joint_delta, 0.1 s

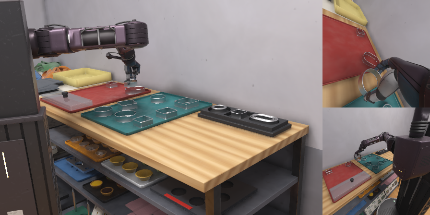R joints 81 109 -94 117 60 -48 47, 345 -485 99, 0 1 -100, 90 -43 0, 60, tips 12 3 105, 20 75 105, 5 74 105, -9 36 47, -18 35 43. Torso joints 616. Base. Camera -1202 -266 428, 93 -22 -29, -24 -97 -5

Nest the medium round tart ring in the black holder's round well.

R505556486464502508508485t501512500i500494500m500493500r500500500l500500500 T501 B500500500
